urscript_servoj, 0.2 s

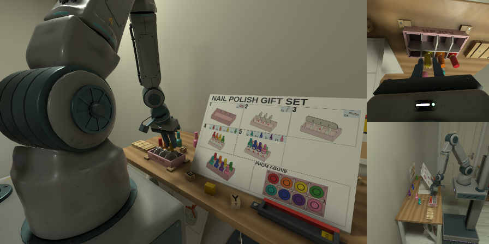R joints -26 31 8 136 -117 12 136, 420 207 71, 34 7 -94, -20 98 0, 24. Torso joints 604. Base. Camera 19 -290 341, 67 69 -27, 71 -70 -6
servoj([-0.4613, 0.5368, 0.1424, 2.3753, -2.0366, 0.2168, 2.3819])
rq_move(200)
set_torso([0.604])
set_base([0.000, 0.000, 0.0000])

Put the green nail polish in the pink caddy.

servoj([-0.5186, 0.4981, 0.0791, 2.3799, -1.9546, 0.1749, 2.3110])
rq_move(186)
set_base([0.000, 0.000, 0.0001])
